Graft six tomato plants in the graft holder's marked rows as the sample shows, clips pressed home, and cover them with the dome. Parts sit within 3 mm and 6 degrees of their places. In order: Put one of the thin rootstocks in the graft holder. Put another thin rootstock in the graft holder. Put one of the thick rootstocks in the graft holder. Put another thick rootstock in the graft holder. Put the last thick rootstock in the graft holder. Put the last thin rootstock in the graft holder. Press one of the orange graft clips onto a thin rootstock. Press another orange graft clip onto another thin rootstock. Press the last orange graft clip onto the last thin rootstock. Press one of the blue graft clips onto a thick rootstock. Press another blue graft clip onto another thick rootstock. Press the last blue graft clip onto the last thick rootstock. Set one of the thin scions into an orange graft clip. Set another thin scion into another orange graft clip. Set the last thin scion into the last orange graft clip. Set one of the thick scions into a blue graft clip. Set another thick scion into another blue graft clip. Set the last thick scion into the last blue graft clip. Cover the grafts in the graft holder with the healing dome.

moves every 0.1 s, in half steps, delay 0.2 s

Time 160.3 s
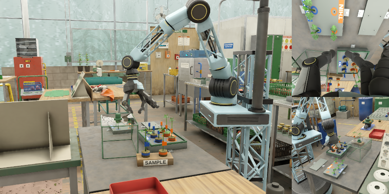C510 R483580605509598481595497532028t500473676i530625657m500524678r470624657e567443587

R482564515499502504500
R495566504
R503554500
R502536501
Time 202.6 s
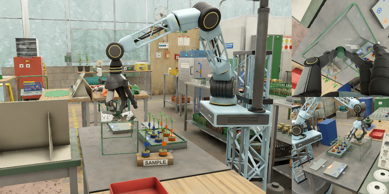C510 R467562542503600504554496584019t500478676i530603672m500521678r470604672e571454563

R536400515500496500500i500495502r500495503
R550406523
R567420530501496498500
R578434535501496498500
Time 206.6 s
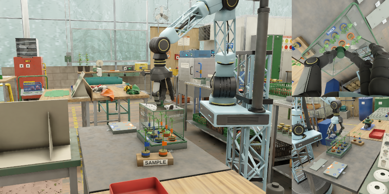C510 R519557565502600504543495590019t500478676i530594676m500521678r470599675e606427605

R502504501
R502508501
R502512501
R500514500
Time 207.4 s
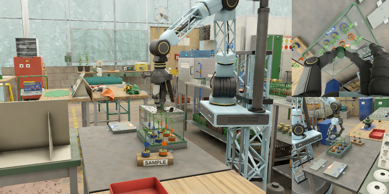C510 R519561565502600504543495590019t500478676i530594676m500521678r470599675e605427602

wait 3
R500498500
R500496500
R498496499
R498498496
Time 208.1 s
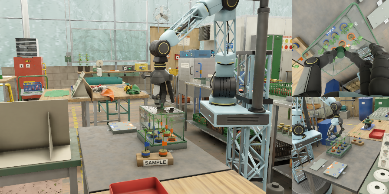C510 R519561565502600504543495590019t500478676i530594676m500521678r470599675e605427602

hold
R500502497
R500502500
hold
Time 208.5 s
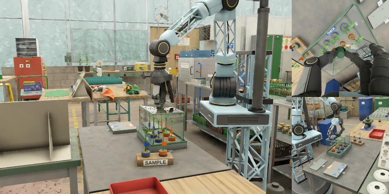C510 R519561564502600504543495590019t500478676i530594676m500521678r470599675e605428602

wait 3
R502502501t500505498m500490497
Rt500499500m500499500
Rm500501500
hold
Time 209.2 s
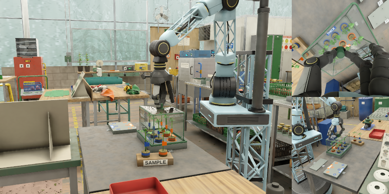C510 R519561565502600504543495590020t500478676i530594676m500521678r470599675e605428601

Rt500499500m500501500
Rm500501500
Rt500494500i500502499m500505500r500502499
Rt500490500i500515492m500509500r500513492
Rt500490500i500517491r500514491
Ri500516490r500514491
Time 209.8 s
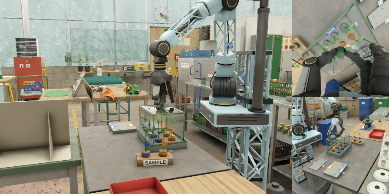C510 R519561565502600504543495590029t500473676i530596676m500526678r470600674e605428601

Rt500497500i500515489r500513490
Ri500513491r500511491
R499490502r500505496
R499476502i500505496r500505496
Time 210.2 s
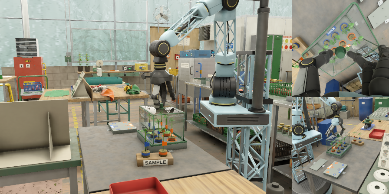C510 R519561565502600504543495590043t500466676i530617663m500532678r470618663e605428601

R500450500r500505496
R500420500
R498402499
R499402502
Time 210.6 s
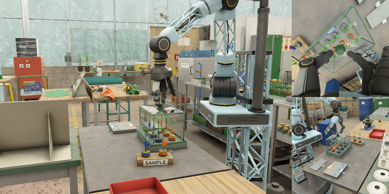C510 R519554564502600504543495590043t500466676i530624657m500532678r470623658e606427605

R500420500
R500446500
R500472500
R501488498
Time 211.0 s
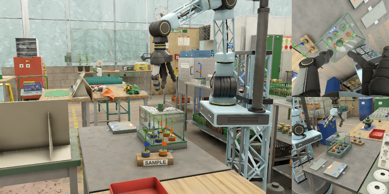C510 R519536565501600504543496590043t500466676i530624657m500532678r470625657e608424619

hold
hold
hold
hold
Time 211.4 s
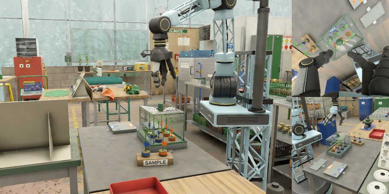C510 R519534565502600504543495590043t500466676i530624657m500532678r470625657e608424621

hold
hold
hold
hold
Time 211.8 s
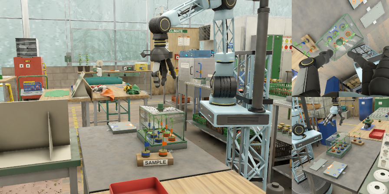C510 R519534565502600504543495590043t500466676i530624657m500532678r470625657e608424621

hold
hold
hold
hold
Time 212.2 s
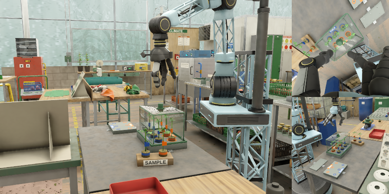C510 R519534565502600504543495590043t500466676i530624657m500532678r470625657e608424621

done
